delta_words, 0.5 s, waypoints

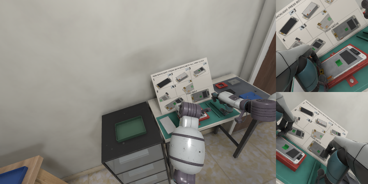R 370 660 566, -9 90 43, -29 -44 85, 27, tips 25 25 134, 25 91 135, 9 54 93. L 148 706 539, 2 100 5, 18 4 -98, 17, tips 24 -32 133, 26 -84 135, 9 -54 93. Camera 729, -13 61 78, 98 21 0

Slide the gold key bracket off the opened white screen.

R right 0 open 1t500500500i500500499m500500501 L right 0 close 8t500495500i500507500m500500500
